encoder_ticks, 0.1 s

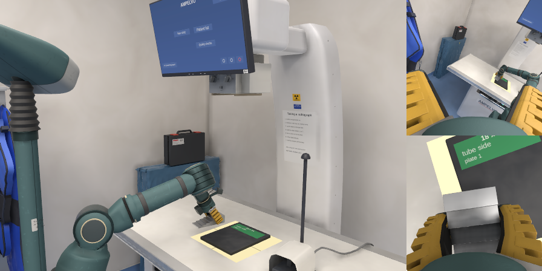R joints -66 -52 -107 88 79 -60 85, 209 -806 88, -9 -49 -86, -98 17 0, 57. L joints -29 -15 -49 97 56 89 101, 388 307 588, 35 -94 -7, -90 -35 24, 87. Torso joints 110. Camera -894 184 689, 76 -63 -14, -64 -77 0
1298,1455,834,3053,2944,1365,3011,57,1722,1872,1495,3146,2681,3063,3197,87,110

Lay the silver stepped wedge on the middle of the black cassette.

1330,1426,845,2980,2971,1417,2862,47,1722,1872,1494,3146,2681,3064,3196,87,110
